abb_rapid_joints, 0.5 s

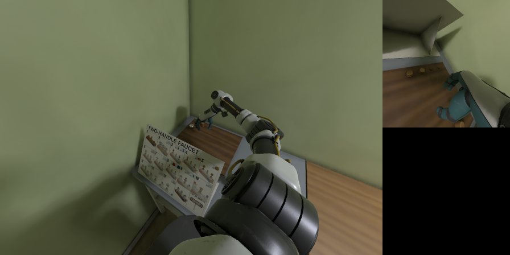R joints 13 67 69 97 -77 -66, 398 -582 126, 0 0 -100, 72 70 0, 50, tips 15 15 124, 24 79 125, 6 79 125, -10 40 66, -22 40 59. Torso joints 440. Base. Head -48 42. Camera 50 -72 689, 50 -55 -67, -74 -67 0
MoveAbsJ [12.8,66.8,69.4,97.2,-77.5,-65.7], vmax, fine, tool0;
g_MoveTo 49.5;
Set_thumb [14.6,14.6,124.1];
Set_index [24.0,79.1,124.9];
Set_middle [6.2,79.1,125.1];
Set_ring [-9.9,40.2,65.9];
Set_little [-21.5,39.5,59.2];
Set_torso [439.8];
Set_base [0.0,0.0,0.0];
Set_head [-48.0,42.0];

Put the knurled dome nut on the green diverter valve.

MoveAbsJ [9.6,69.1,71.3,100.2,-75.3,-65.5], vmax, fine, tool0;
g_MoveTo 49.7;
Set_thumb [14.7,14.4,124.2];
Set_index [24.0,79.3,124.9];
Set_ring [-9.9,40.1,65.5];
Set_little [-21.2,39.5,58.6];
Set_base [62.8,-13.3,8.9];
Set_head [-47.8,42.0];
